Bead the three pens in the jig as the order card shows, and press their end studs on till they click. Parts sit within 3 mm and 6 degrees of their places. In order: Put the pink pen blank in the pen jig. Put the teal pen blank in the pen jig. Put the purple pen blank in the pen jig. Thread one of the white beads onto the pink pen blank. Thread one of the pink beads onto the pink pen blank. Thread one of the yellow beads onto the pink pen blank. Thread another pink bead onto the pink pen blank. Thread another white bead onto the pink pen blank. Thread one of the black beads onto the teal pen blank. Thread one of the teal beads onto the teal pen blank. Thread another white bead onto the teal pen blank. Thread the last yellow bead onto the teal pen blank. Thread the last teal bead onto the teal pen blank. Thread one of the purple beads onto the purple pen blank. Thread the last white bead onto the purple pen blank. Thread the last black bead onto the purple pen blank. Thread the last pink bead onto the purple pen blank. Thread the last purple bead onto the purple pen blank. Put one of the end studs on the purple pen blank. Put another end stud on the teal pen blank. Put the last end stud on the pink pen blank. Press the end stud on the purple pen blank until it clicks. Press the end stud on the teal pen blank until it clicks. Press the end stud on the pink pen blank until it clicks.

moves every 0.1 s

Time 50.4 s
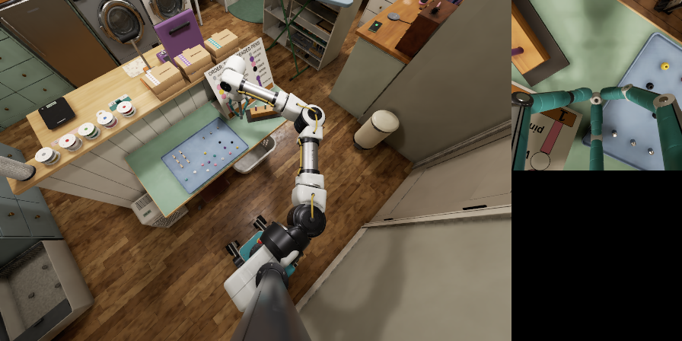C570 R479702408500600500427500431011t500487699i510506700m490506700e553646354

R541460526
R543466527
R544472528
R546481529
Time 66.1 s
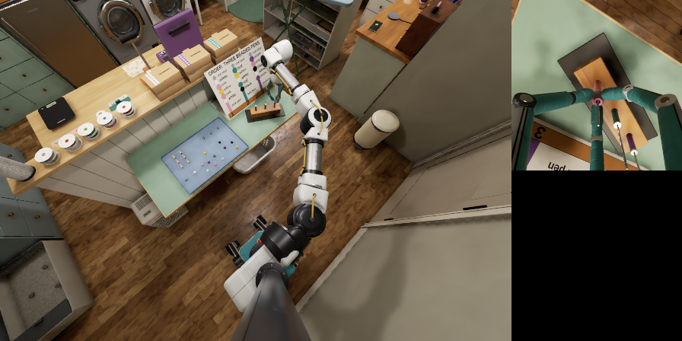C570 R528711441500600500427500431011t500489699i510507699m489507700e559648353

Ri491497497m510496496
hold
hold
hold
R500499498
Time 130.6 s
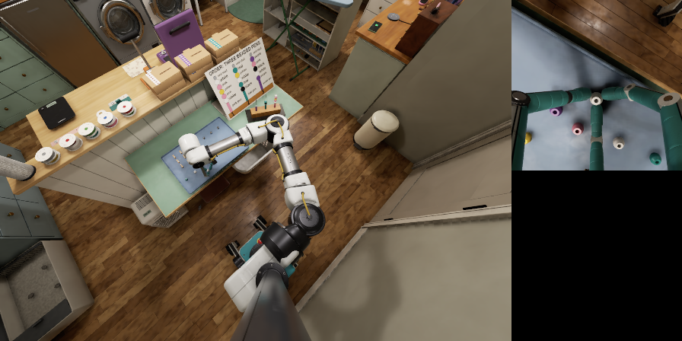C569 R432735335500600500427500431014t500486698i511507698m489506698e522660353

Ri497498500m503498499
Rt500503500m504498499
Ri496498499
R500498499
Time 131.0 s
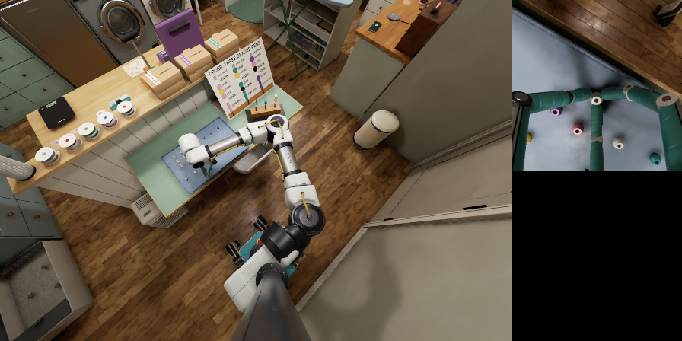C569 R432734335500600500427500431013t500486698i511506698m490506698e522660353

R500495499t500503499
R501488500
R503480503
R510474512
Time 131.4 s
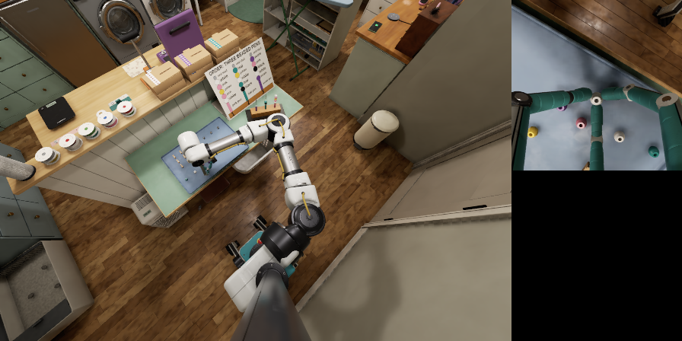C569 R433731335500600500427500431012t500487698i511507698m490506698e523658353

R519472523
R529472534e533485505
R534474541m504498499e538486504
R537476544e538488503
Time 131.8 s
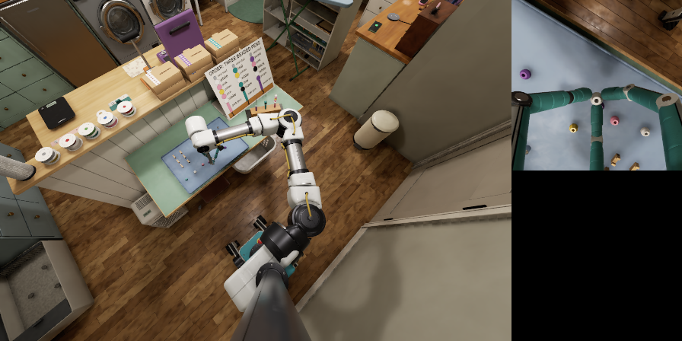C569 R443721349500600500427500431012t500487698i511507698m490506698e533653355

R537477545e536491501
R537477544e534492500
R536476544
R536477545
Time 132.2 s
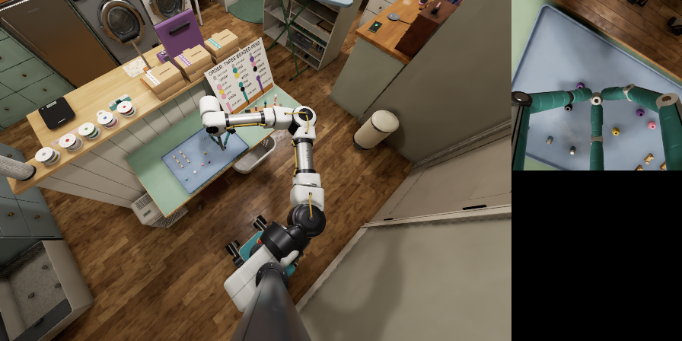C570 R456712366500600500427500431012t500487698i511507698m490506698e546650355

R536477545
R537477545
R537476544e520491497
R537477544
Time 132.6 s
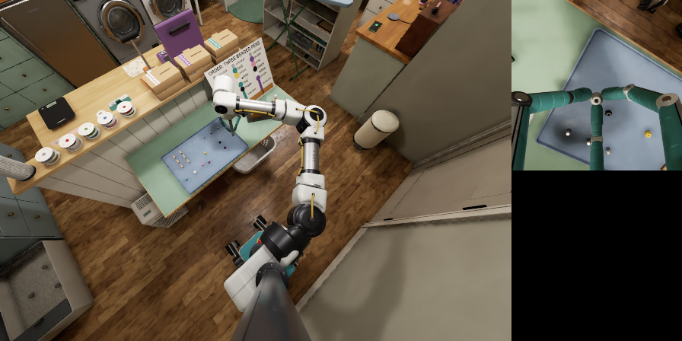C570 R469705383500600500427499431012t500487698i511507698m490506698e555647354

R536477544
R536476544
R536476544
R537476545
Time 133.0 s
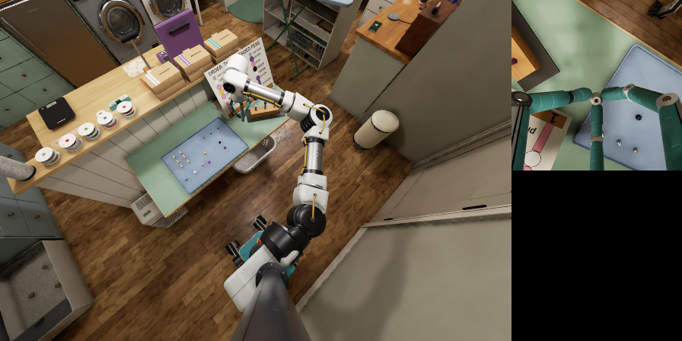C570 R482696400500600499427499431012t500487698i511507698m490506698e559645353

R537477545i495498499e500491499
R537479545
R537482545
R537487544
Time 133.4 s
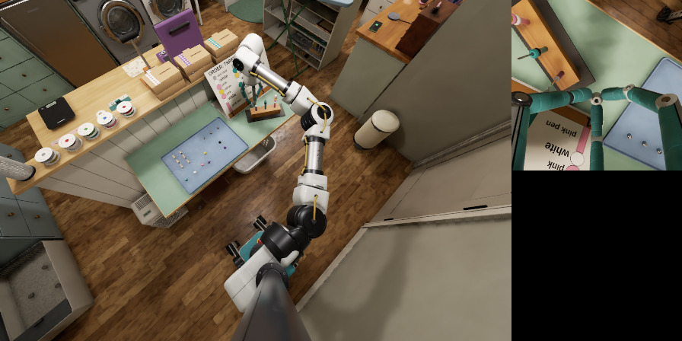C570 R496689417500600499427499431012t500487698i510507699m490506698e558641353

R536492543
R534497541
R532500538
R525501530
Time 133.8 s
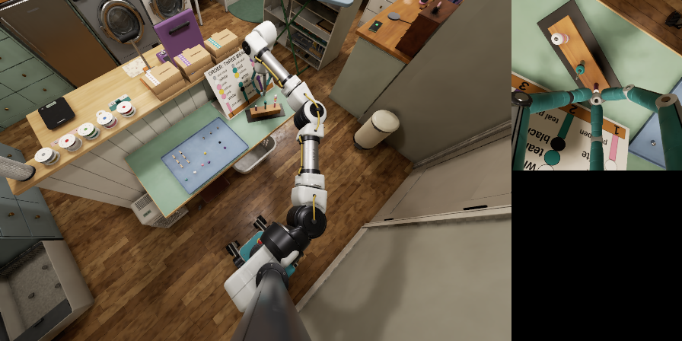C570 R508689433499600499427499431012t500487698i510507699m490506698e551639353

R518500520
R510499510
hold
R501499498
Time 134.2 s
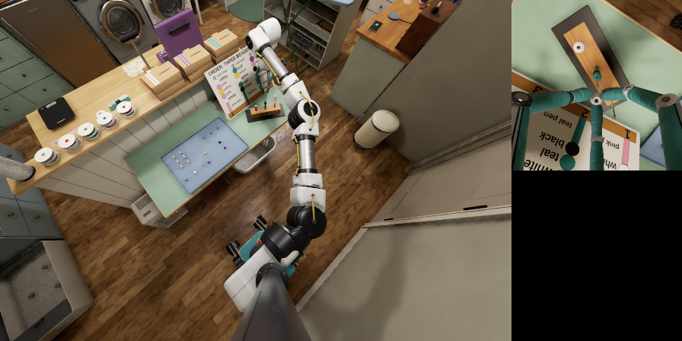C570 R512689438500600500427500431012t500487698i510507699m490506698e545638353

hold
hold
R500506496e498501501
R501513496
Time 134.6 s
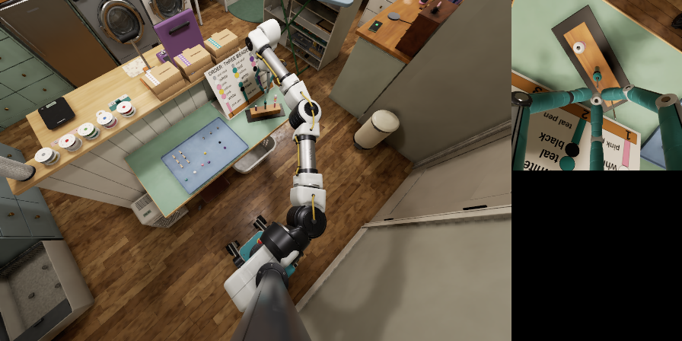C570 R512690438500600500427500431012t500487698i510507699m490506698e546639353

R502516495
R503516496
R501514496
R500514497
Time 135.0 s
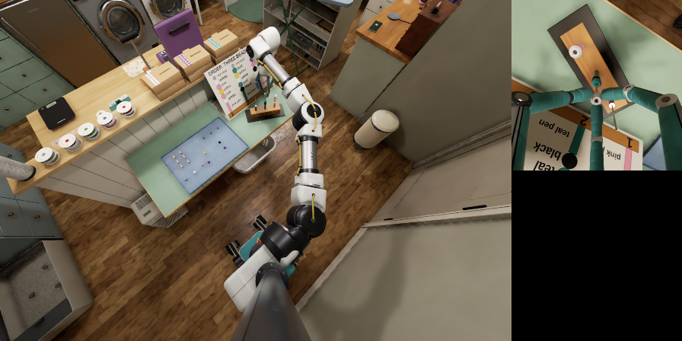C570 R512697437500600500427500431012t500487698i510507699m490506698e550642354

R501519497
R501523498i495497498m505499499
R501523497
R500519497
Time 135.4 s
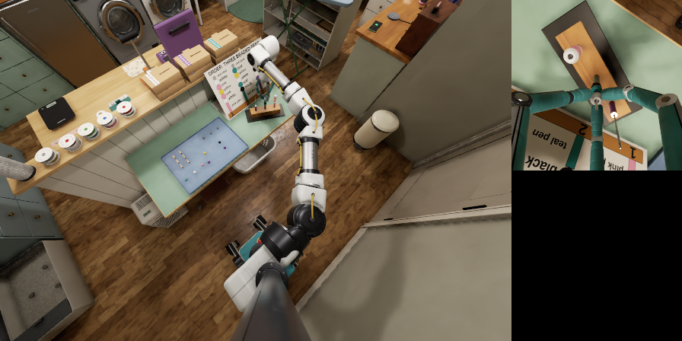C570 R512705437500600500427500431012t500487698i510507698m490507699e552646354

R500511497
hold
hold
hold
hold
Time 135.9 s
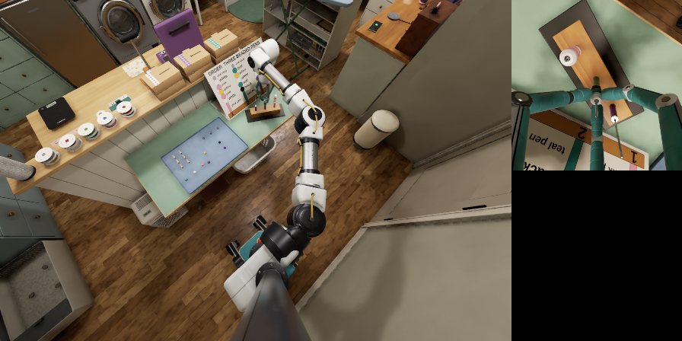C570 R512708437500600500427500431012t500487698i510507698m490507699e553647354

hold
Rt500501500i496498498m503499499
Ri499499500m501500500
R500497498t500499500i501500500m499500500
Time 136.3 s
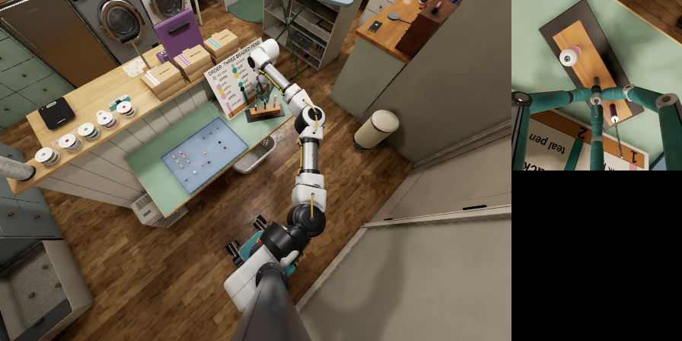C570 R512708437500600500427500431013t500486699i511507698m490507699e553647354

Rt500499500i501501500m499501500
Rt500498500i502501500m498501500
Rt500497500i502501500m498502500
Rt500494500i506503500m494504500
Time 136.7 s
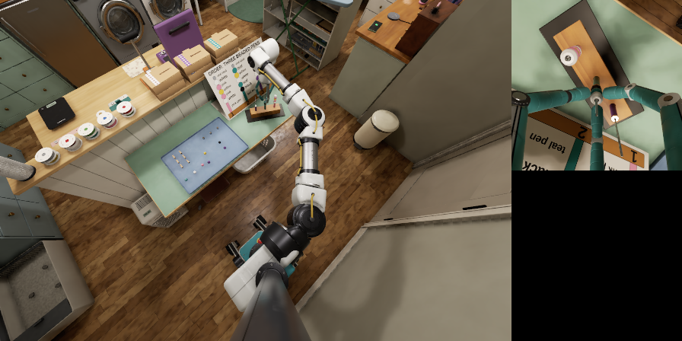C570 R512707437500600500427500431019t500484699i513508699m487508699e553647354

Rt500488500i511506500m489506500
Rt500489501i511506501m489506501
R500497497
R500490497t500497501
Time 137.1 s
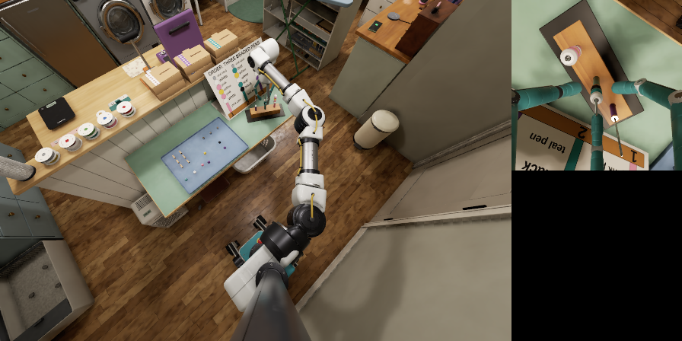C570 R512707437500600500427500431043t500472699i524514699m476514700e553647354

R500479497m498500500
R499464497t500499500
R497454496e481478499
R487455487
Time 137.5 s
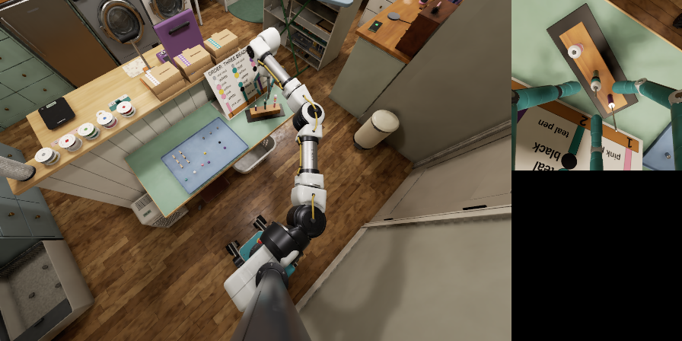C570 R512697437500600500427500431045t500471700i525514700m474514700e550643354

R475464477
R463479466
R457493461
R454503460e501505501
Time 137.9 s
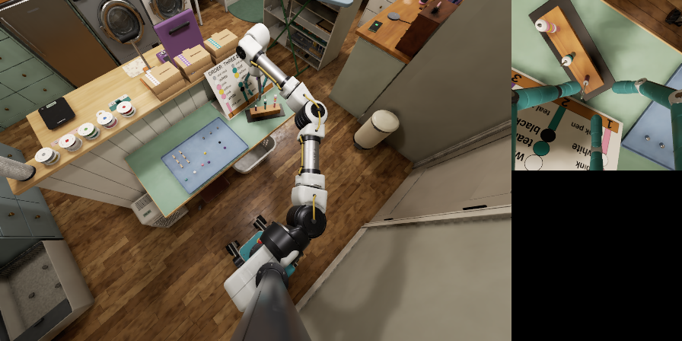C570 R500688427500600501427501431045t500471700i525514700m474514700e552640353

R454509460e498505501
R454514460e495507502
R455518461e493509502
R457521462
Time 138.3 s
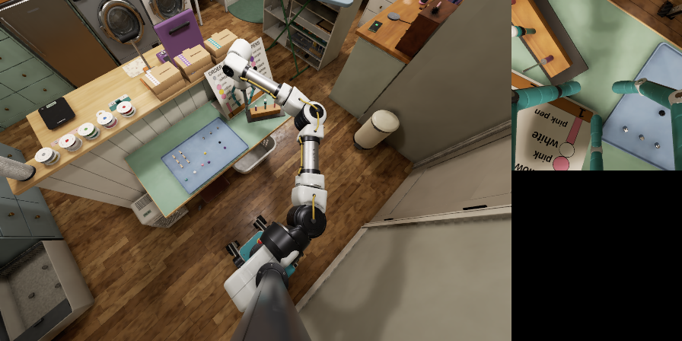C570 R482694411501600501427501431045t500471700i525514700m474514700e552642353

R457522462
R457522462
R457523462
R457523463e480509502
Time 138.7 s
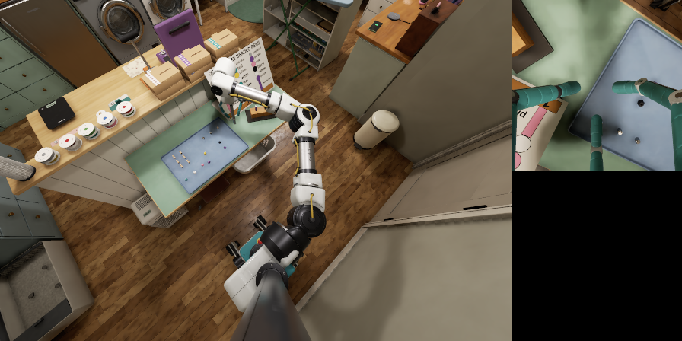C570 R466702398500600500427501431045t500471700i525514700m474514700e547646354

R457523463e479508501
R457522463e475508501
R457522462e474510500
R457523462e473511499
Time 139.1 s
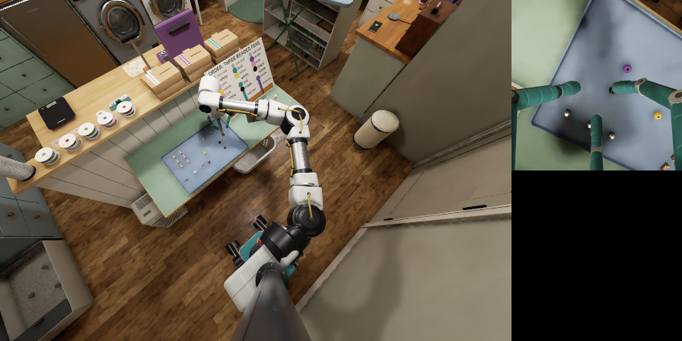C570 R451712385501600500427501431045t500471700i525514700m474514700e539649355

R457523463
R457523463
R457523464
R459521465
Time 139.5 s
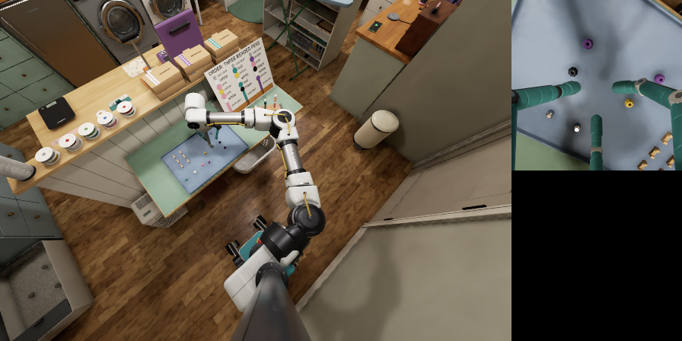C570 R435721371501600500427500431045t500471700i525514700m474514700e527653354

R463519467e469509494
R471515474
R479510481
R489505490
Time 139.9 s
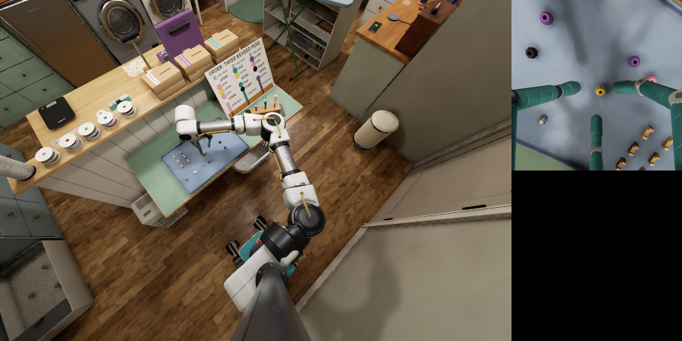C570 R425726363500600500427500431045t500471700i525514700m474514700e517655352

R496501495
hold
hold
hold
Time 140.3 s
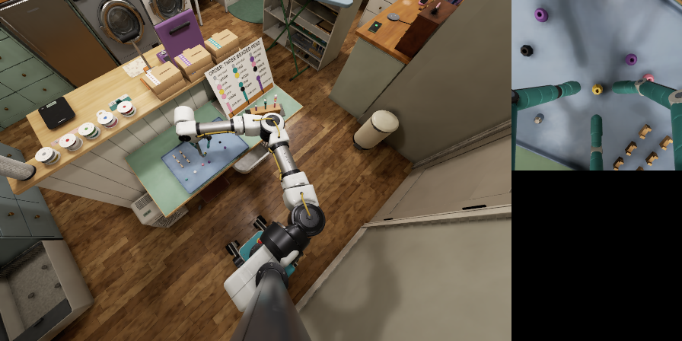C570 R425726363500600500427500431045t500471700i525514700m474514700e516656352

R500506498t500503500i497498500m503499500
R500513498t500509500i492496500m508496500
R500518498t500501500i498499500m502499500
R500517499t500506499i493496498m508495498
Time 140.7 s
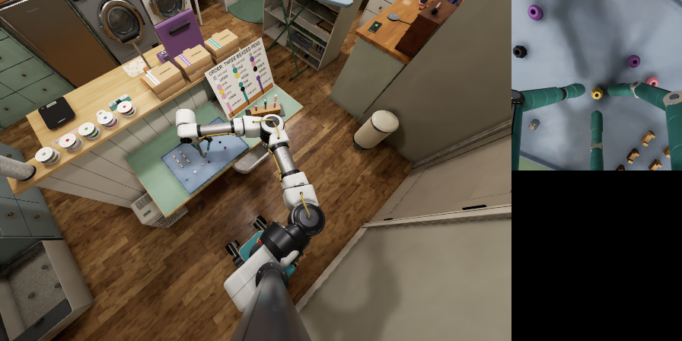C570 R425731362500600500427500431035t500475700i520512700m479512700e517658351

R500513498t500503500i498499500m502499500
R500508498i496498500m504498500
R500504499t500504501i498499501m502499501
R500501499t500503499i496497499m505497499
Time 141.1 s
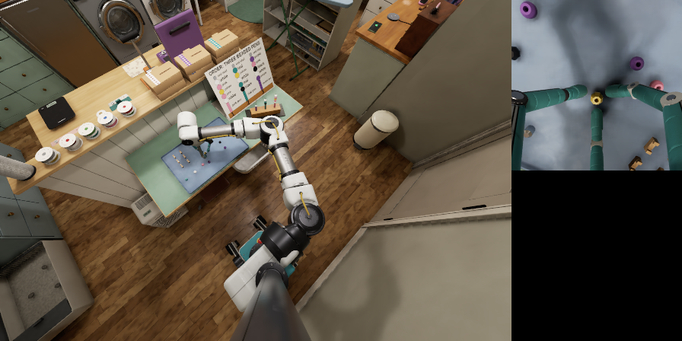C570 R425735362500600500427500431026t500480700i516510699m483510699e516660351

Rt500506498i493496498m508495498
Rt500507498i493496498m507495498
hold
Rt500497502i505503502m495503502
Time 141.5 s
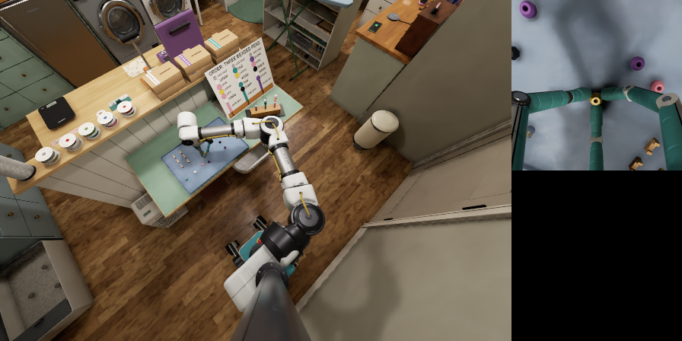C570 R425735362500600500427500431013t500486698i511506698m489506698e516660351

Rt500496502i506503502
Rt500498501i501500501m499501501
Rt500504499i493496498m507496498
hold
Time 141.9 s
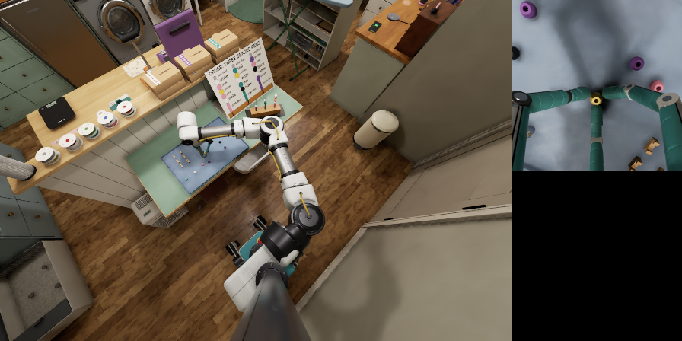C569 R425735362500600500427500431013t500485699i511506698m489506698e516660351

Rt500505499i493496498
Rt500504499m505498499
R500498498t500505499m505497499
R500495498i498499500
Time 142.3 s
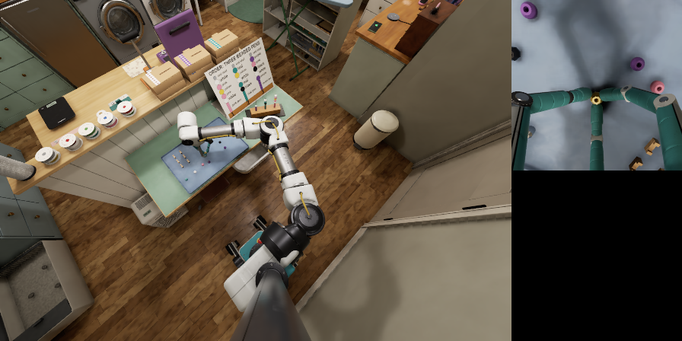C570 R425735362500600500427500431010t500487699i508505698m490506699e516660351

R501488499t500503499i499499500m504497499
R503480502m503497499
R512473509i498499499
R523470518i497498499m502498499e520484505
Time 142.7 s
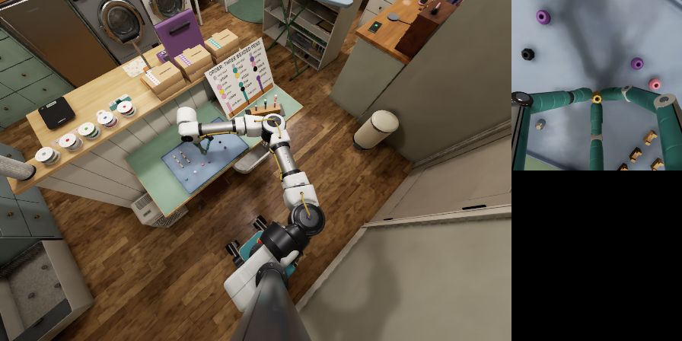C569 R428728365500600500427500431010t500487699i510506699m491505699e518658352

R534470527
R539471532
R542474534
R543474535
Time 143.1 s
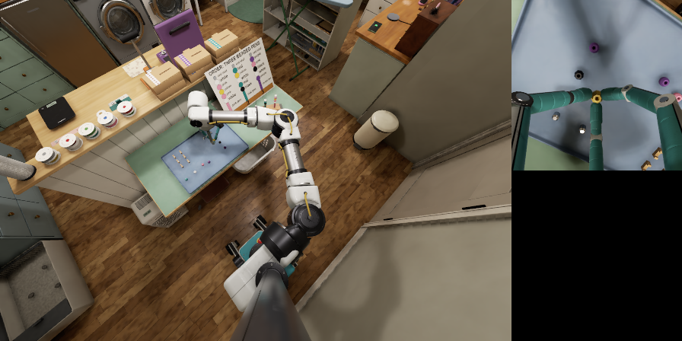C570 R441718377500600500427500431010t500487698i509506699m491504699e529653354

R543473535
R543473534e529489501
R543474535e527488500
R543474535
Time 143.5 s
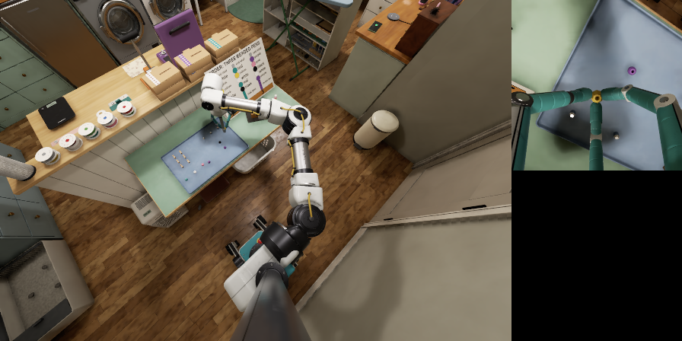C570 R457709390500600500427500431009t500487698i509506699m491504698e541649355

R543474535i497497498m502500499
R543473534
R543473535
R543473534
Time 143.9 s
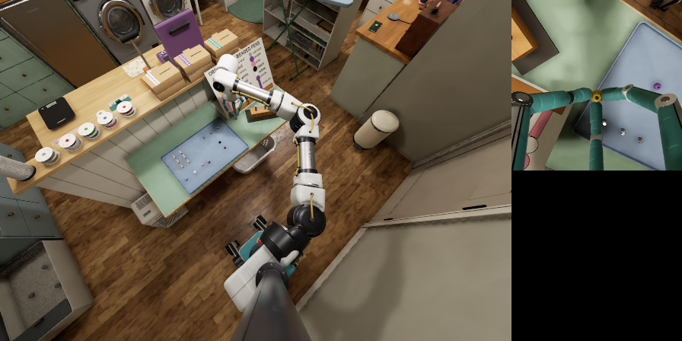C570 R473699404500600500427500431010t500487698i510506698m492504698e548646355

R543474534e510489498
R543475534e507488498
R544477535t500502500i496495499m501501500
R544480536
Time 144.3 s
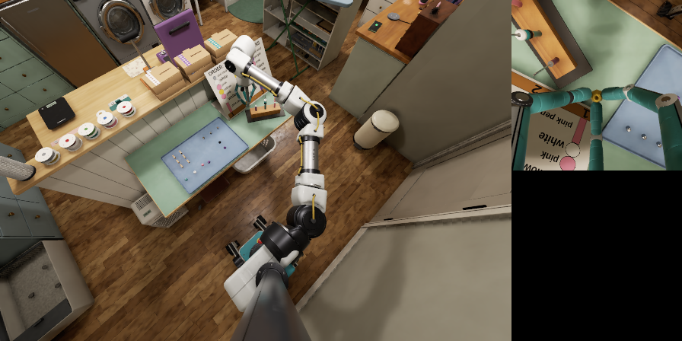C570 R486692416500600500427499431011t500487699i511507699m492504698e552641354

R544487535
R543492534
R541497533
R538500531
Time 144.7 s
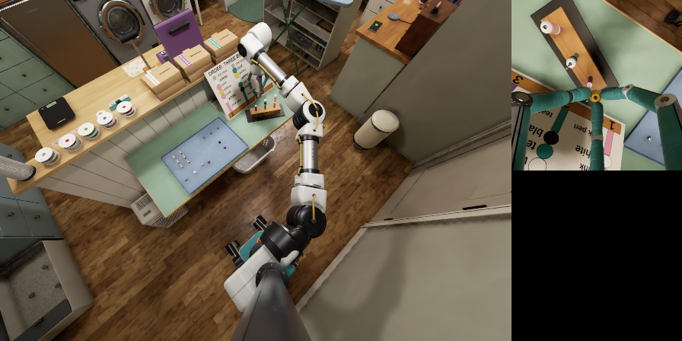C570 R502688429499600499427499431012t500485699i511506699m492505698e550640354

R531501524m499500501
R522501516
R512499507m502498500
R505499501
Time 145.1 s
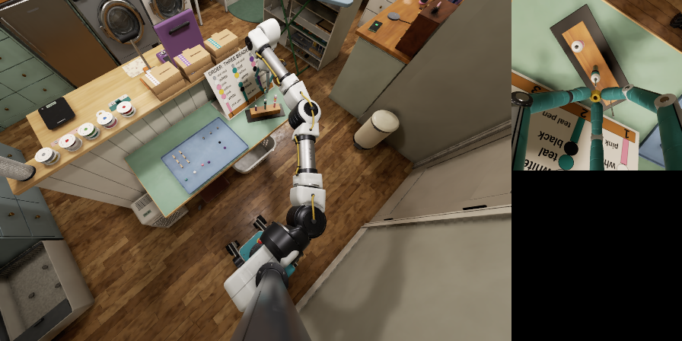C570 R511689437500600500427499431012t500485700i510506699m492505699e546639353

hold
Ri496495498m500500499
hold
R500500497
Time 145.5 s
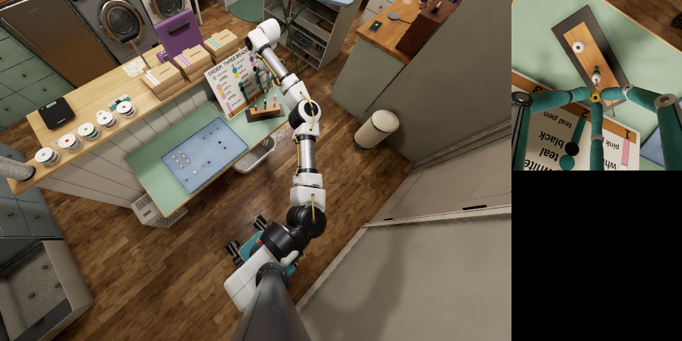C570 R511689438500600500427500431012t500485700i510506699m492505698e546639353

R500506497
R499514496t500504498m502499499e501505501
R499517496
R500516496m500499500
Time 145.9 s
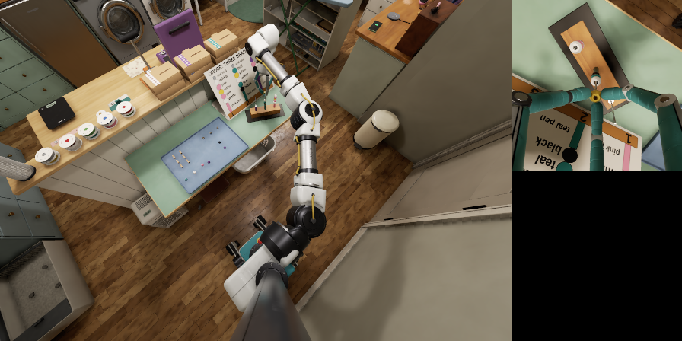C570 R511695437500600500427500431011t500485699i510506699m492505698e548640354

R501516497
R500518497
R500520498
R500519497t500504499m502499499
